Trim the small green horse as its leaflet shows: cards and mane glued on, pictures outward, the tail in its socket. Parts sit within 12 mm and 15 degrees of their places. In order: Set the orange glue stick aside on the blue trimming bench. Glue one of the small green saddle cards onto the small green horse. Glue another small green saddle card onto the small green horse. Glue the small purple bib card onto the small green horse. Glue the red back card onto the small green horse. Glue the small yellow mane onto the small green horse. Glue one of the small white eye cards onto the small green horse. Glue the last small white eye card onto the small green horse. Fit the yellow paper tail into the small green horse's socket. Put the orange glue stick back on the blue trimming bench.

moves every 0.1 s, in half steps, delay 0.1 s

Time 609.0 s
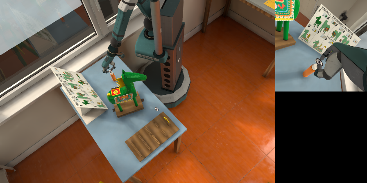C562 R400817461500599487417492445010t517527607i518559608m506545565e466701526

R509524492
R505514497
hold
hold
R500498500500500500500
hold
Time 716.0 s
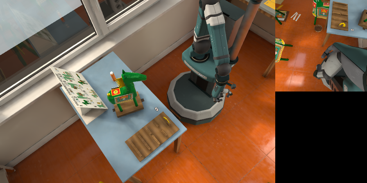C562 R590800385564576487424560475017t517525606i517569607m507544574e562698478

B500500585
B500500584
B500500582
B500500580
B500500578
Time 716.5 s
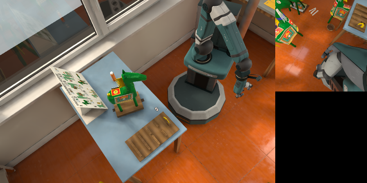C562 R621800396565576508436560453017t517525606i517569607m507544574e566698475

B500500576
B500500574
B500500571
B500500569
B500500566
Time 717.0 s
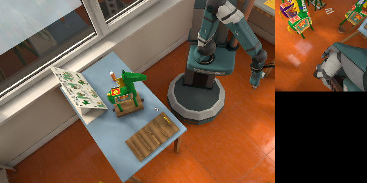C562 R645800413560576526451560436017t517525606i517569607m507544574e569698473

B500500563
B500500559
B500500555
B500500552
B500500549
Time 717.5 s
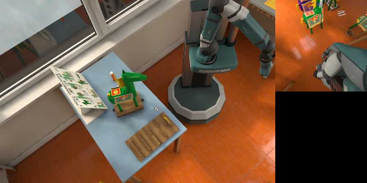C562 R660800431552576539467560427017t517525606i517569607m507544574e573698472

B500500545
R498500498 B500500540
B500500536
B500500532
B500500528
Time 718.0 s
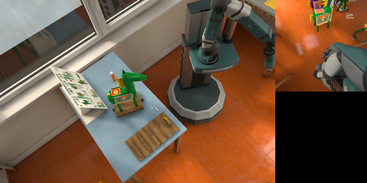C562 R667800445546576547479560423017t517525606i517569607m507544574e575698472

B500501523
B500501519
B500501514
B500501510
hold
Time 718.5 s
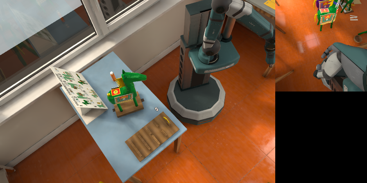C562 R670800452542576550485560421017t517525606i517569607m507544574e576698472

hold
hold
R496502468498502498500 B500500500
R491504435495506497500
R481506406493510495500
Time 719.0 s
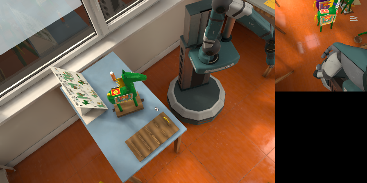C562 R670800448543576548485559421017t517525606i517569607m507544574e577698472

R471508388489510496500
R458510376487510497500
R447510372487512497500
R436510374487514498500
R426512376486514501500
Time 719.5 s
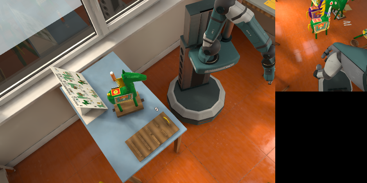C562 R661802418550579536478552417017t517525606i517569607m507544574e580698471

R415512383486512503500
R404512389487512505500
R395514397487514505500
R391514404487514505500
R382516414487512509500
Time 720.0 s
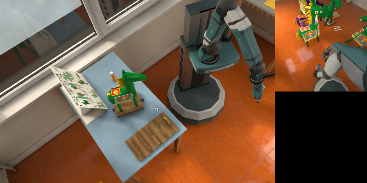C562 R638806389551584521467542415017t517525606i517569607m507544574e581699466

R376516423489512508500
R370516433490514510500
R366518442490514510500
R362518453492514512500
R360518463495512513500
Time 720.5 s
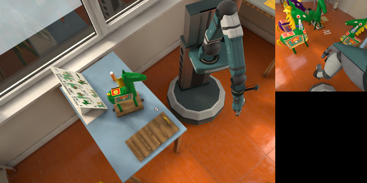C562 R606811371546589508454531417017t517525606i517569607m507544574e580699460

R358518472495512513500
R356520482495514513500
R354520493497514513500
R356520503497512515500
R356522515499512515500
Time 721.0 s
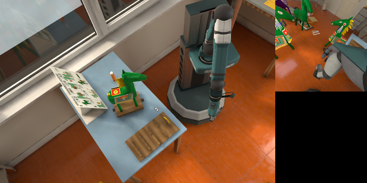C562 R570816366536593500441523422017t517525606i517569607m507544574e575700454

R356522525501512514500
R360522535501512514500
R364522542503512514500
R375522548502512512500
R390520551502512512500
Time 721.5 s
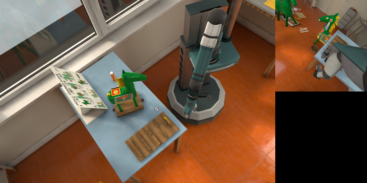C562 R538821372526597498432517429017t517525606i517569607m507544574e567702451

R410516549504508509500
R431512541504506507500
R458506525
hold
hold
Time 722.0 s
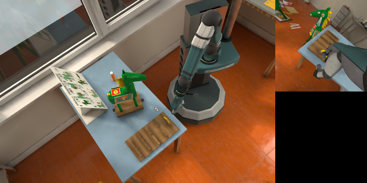C562 R518825382519598499426514435017t517525606i517569607m507544574e561703450

hold
R498500502500500500500
hold
hold
hold
R498500500
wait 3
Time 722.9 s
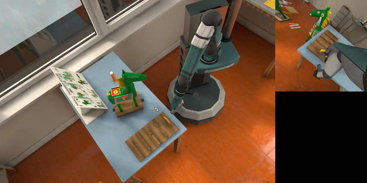C562 R518825383519598499425513435017t517525606i517569607m507544574e561703451

R478506504498502502500
R456514507499506504500
R439520510497508507500
R426524515498510509500
R420528520498512509500
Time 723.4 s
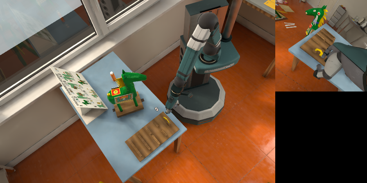C562 R507828384515599497422510438017t517525606i517569607m507544574e557704448

R421532524498512509500
R422536528498510509500
R427540531498510509500
R440542528498508509500
R456544525499506506500
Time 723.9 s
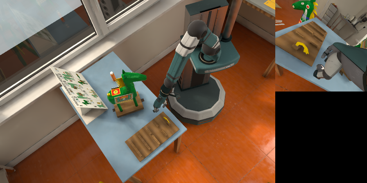C562 R487838391507600494416503446017t517525606i517569607m507544574e544710444

R469538520499504504500
R478532515499504504500
R488528511
R495522505
R498512502
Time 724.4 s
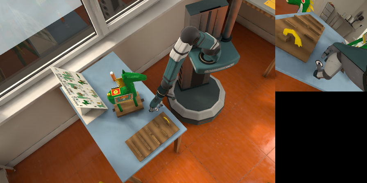C562 R481848394504600493414500449017t517525606i517569607m507544574e535717440

hold
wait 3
R500502500
R498504500
R498504500500502500500
R500504500
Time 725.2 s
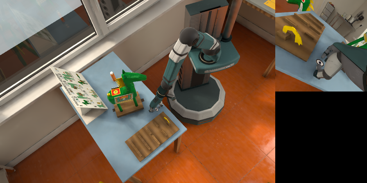C562 R481849394504600493414500449017t517525606i517569607m507544574e533718440

R500504500500500500500
R500504500
hold
R500502500
hold
R500504500
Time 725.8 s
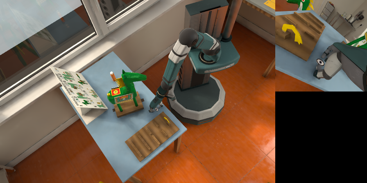C562 R481850395504600493414500449017t517525606i517569607m507544574e533719439

hold
Rt499499501i500501501
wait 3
Rt500510501i501490501
Rt500502500i500498500
Rt500504499i500497499m500500497
Rt500503499i500499499
R502504500i500498499m500500497
Rm500500497
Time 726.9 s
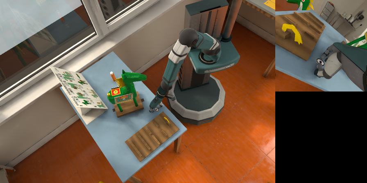C562 R481850395504600493414500449010t517529605i518565607m507544572e533719439

Rt501502500i501498500m500500497
Ri500497500m500500497
Rm500500497
Rm500500497
hold
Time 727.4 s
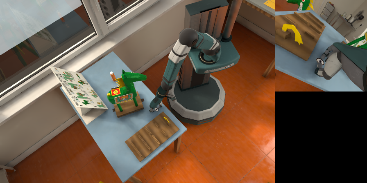C562 R481850395504600493414500449008t517531606i518564607m507544568e533719439

Rt500503499i500497499m500500498
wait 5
R500502500
R500500500
R500496500
R500494500
R500492500t500502499i500498499m500500501
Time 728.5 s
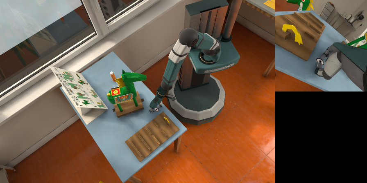C562 R481850395504600493414500449008t517531606i518563607m507544564e533718439

R500492500m500500502
Rm500500503
hold
hold
R501492504503500495500
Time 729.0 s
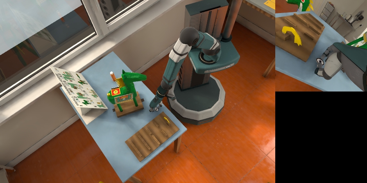C562 R481848394504600493414500449008t517531606i518563607m507544567e534718440

R498484509508502490500
R495472517511504485500
R493466528511506483500
R491464547510510488500
R488468564507512493500
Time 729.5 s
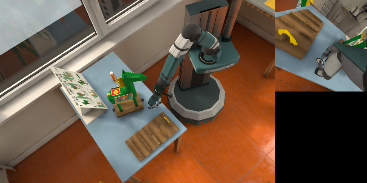C562 R480843399513599499413512452008t517531606i518563607m507544568e537714444

R482474571503516495500
R474480573502518498500
R466488572500518500500
R462492573500518500500i501497499
R455492570500518500500t500503499m500500499
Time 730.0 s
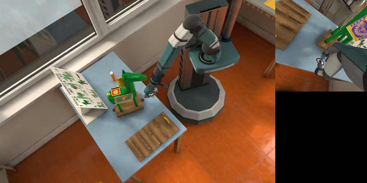C562 R474836418517598499407516468008t517531606i518563607m507544568e539710453

R450490567500518500500i501496499m500500498
R448488566500518500500
R447484562500516500500i500497499
R444480558500514500500t500502499
R442478555500514500500
